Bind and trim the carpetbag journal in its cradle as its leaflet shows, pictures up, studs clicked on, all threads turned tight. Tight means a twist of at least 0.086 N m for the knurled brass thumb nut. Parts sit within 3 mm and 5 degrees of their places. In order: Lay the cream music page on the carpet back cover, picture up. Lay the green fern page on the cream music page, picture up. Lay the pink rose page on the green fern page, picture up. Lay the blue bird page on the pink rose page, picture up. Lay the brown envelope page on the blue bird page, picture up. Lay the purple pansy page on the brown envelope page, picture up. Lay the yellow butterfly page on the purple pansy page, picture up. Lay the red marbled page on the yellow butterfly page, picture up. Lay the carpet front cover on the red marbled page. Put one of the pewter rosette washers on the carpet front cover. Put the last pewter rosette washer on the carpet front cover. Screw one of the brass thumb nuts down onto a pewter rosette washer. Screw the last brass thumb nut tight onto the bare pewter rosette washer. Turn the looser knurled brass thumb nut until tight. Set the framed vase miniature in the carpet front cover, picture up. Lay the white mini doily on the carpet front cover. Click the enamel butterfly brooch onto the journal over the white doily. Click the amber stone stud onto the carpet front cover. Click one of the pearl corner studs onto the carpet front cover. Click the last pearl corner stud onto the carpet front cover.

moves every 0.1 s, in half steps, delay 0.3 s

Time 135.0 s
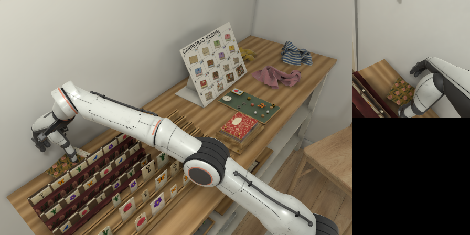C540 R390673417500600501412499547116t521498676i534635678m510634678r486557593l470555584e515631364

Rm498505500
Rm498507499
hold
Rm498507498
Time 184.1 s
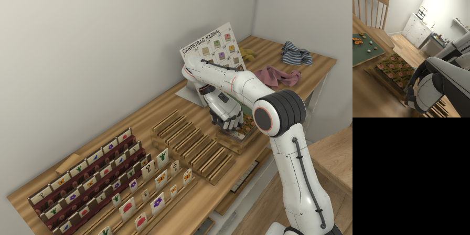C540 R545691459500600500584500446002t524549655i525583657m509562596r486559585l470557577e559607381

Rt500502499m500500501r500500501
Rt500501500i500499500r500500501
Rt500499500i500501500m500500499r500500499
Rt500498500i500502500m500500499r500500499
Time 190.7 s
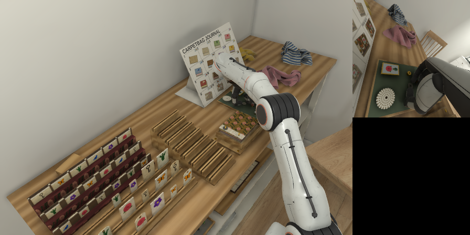C540 R578705516501600500597499525008t525546654i525588656m509561605r485558594l470555585e568624402

hold
Rt500504500i501495500
hold
Ri501495500
Rt499503500i500495500
Ri500495500
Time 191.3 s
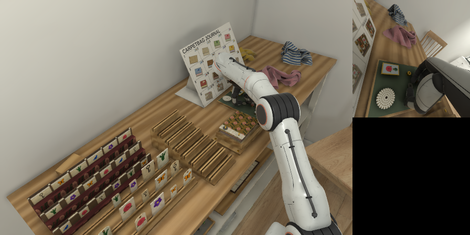C540 R578704516501600500597499525005t525547654i525586657m509561605r485558594l470555585e568624402

Rt500499500i500498499
Rt501502498i501497497m500501497r500500497l500501497
Rm500500495r500500496l501500496
R500496498t501504498i501496499r500500496l501501496
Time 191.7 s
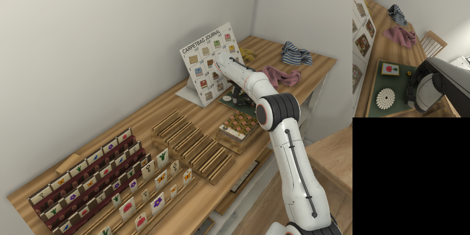C540 R578704516501600500597499525002t524549655i525583658m509561605r485558594l470555585e568624402

R500492498i500496499m500500495r500500496l501501496
R500484498t500503499i500497500m500500496r500500496
R500476498m500500496r500501496l500501497
R500476498m500501498
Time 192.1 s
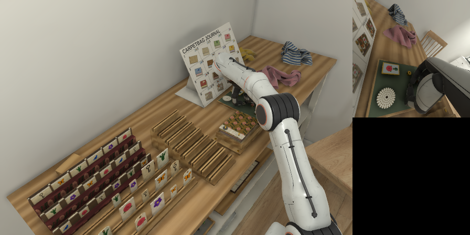C540 R578704516500600500597500525002t525549654i526583657m509561600r486557590l470556581e568624403

R500482496
R500488496m500500501l501500500
hold
hold
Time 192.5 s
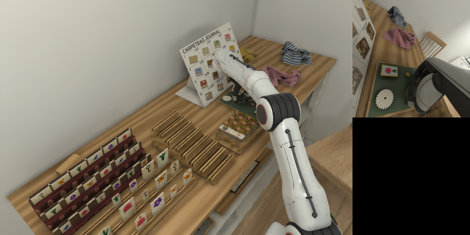C540 R578701516500600500597500525003t524549654i526583657m509562595r486558585l469557577e568623402

hold
R501494494500502502500
R497490486502504502500
R495480471502508500500
R488470457500512500500
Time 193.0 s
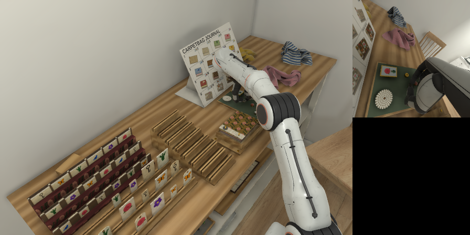C540 R578700516500600500597500525002t524549654i526583657m509562596r486558585l470558577e568623402

R484456438502518502500
R480448420502522502500
R475444403502526502500
R470448393500528504500t501503499i501496498m500501499
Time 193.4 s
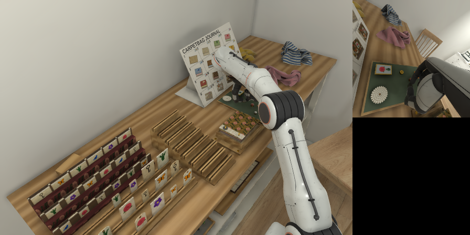C540 R576695509499600501598501518002t524549654i526583657m509562596r486558585l470558577e568619398

R465458386500530504500t501504499m500501498r500501498l500500499
R465472384498530502500i501495498m500501497l500500498
R461486380494530499500m500500497r500501497l500501498
R461496382492530499500m500500498r500501498
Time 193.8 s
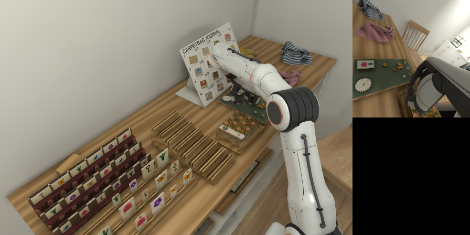C540 R570684488497600505600503498003t524549655i526583657m509562596r486558585l470558577e568606384

R463506388492528499500
R467514402492526499500
R472520419490522497500
R478520440490516497500
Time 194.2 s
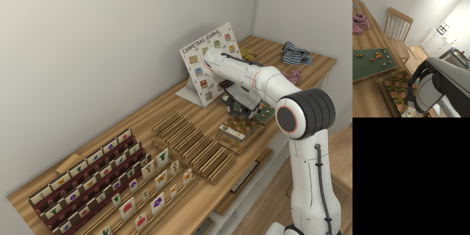C540 R561681463498600505597504476003t525548655i526582657m509563593r486560582l469558575e569598370

R486516462492510499500
R492512479
R499506490496502500500i500497498m500500499l501500499
Rt501503498m500500501l501499501
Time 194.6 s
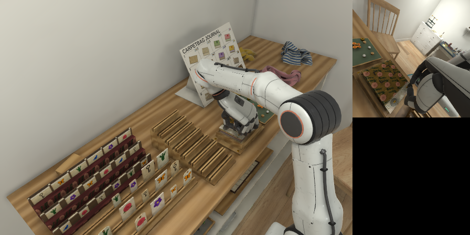C540 R556685447500600502593501463003t525548655i526582657m509563592r486560582l469559575e568596364

Rm500500502r500500502l501499502
Rm500500503
Rm500500503r500499502l500500502
hold
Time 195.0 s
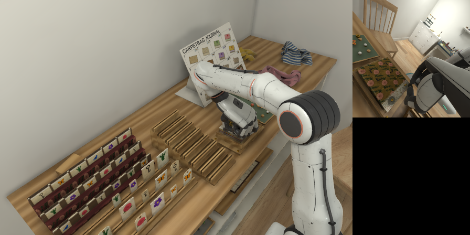C540 R555686445500600500592500461003t525548655i525582657m509563593r486560582l470558575e568596364

hold
R502500500
hold
hold
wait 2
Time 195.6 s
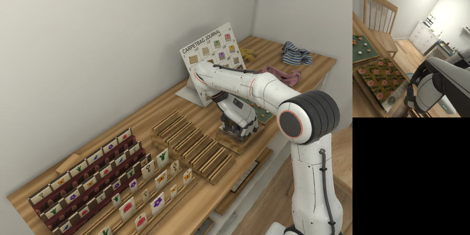C540 R555687446500600500592500461003t525548655i525582657m509563596r486559585l469558577e568596364

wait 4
R504500502
R506500505
R509502509
R511502511
R507502509
R504502502
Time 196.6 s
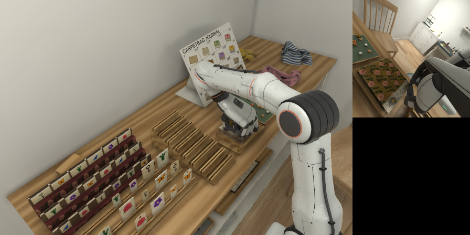C540 R556687446500600500592500461003t525548655i525582657m509563596r486559585l469558577e568596365

R502502500
R500502498
R500504498
R500506498
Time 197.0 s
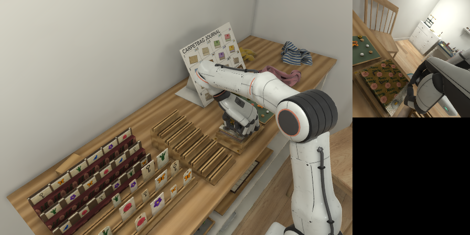C540 R557688448500600500592500461003t525548655i525582657m509563596r486559585l469558577e568597366

R500508498
R500510498
R502510498
R502506498t499504499r499500501l501499501
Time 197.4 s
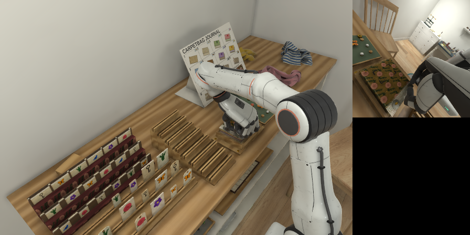C540 R557689448500600500592500461003t525548655i525582657m509563596r486559585l469558577e568597366

R500502500
R500500500
hold
hold
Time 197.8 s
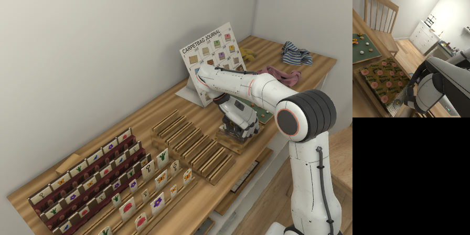C540 R558691448500600500592500461003t525548655i525582657m509563596r486559585l469557577e567597367

Rt500502499i500499499
Rt500501500i500500501
Rt500499500i500501500
Rt500498500i500502500
Rt500497500i499503500
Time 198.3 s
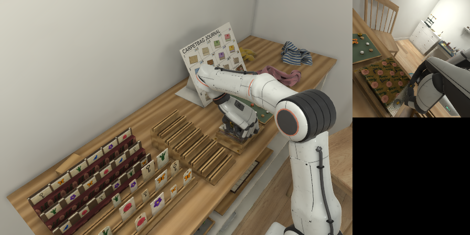C540 R557691448500600500592500461003t524548655i526583657m509563596r485558586l469557578e567597367

Rt500496500i499504500
Ri499505500
hold
Ri499503501
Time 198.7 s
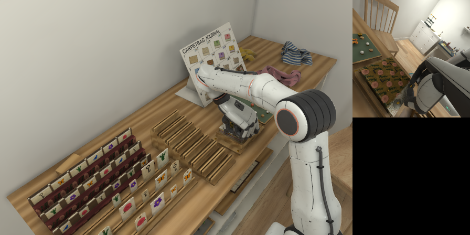C540 R557691448500600500592500461006t524546655i525584656m509563596r485558586l469557578e567597367

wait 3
R500498498
R500496498
R502488500
R504480502m500500501r500500501l500500501
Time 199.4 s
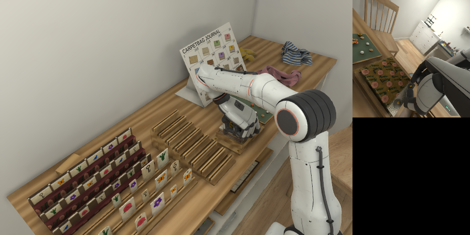C540 R557691448500600500592500461011t524543655i525588657m509563596r485558586l469557578e567597367

R507472513502496502500t500501500m500499505r500500503l500500502
R511468529502492502500i500499500m499499507r500498504l500500502
R519468552502486500500i500499499m499500506r500498504l501500502
R527476575504480502500r500499504l501500502
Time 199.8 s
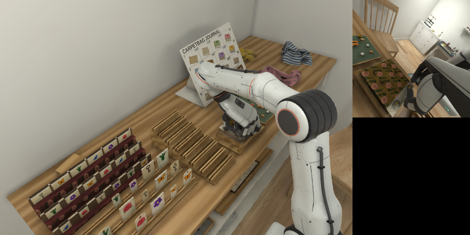C540 R558688449500600500592500462011t524543655i525589657m509563597r486558587l469557579e568597367

R531484591504474502500m500500503l501500502
R536492604504472502500r500501502l500500502
R537502612504468502500r500500502l500499502
R537512614502468500500r500500501
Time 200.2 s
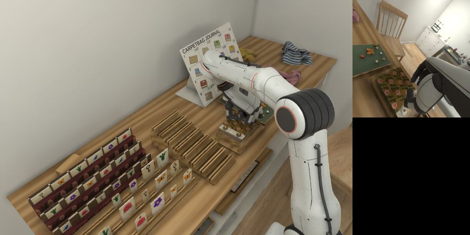C540 R562682462498600501596502473010t524544655i525589657m509562603r486557592l469557582e568598370

R537522614502468500500l501499501
R535530614504466498500
R533536612504466498500
R532542608504466498500
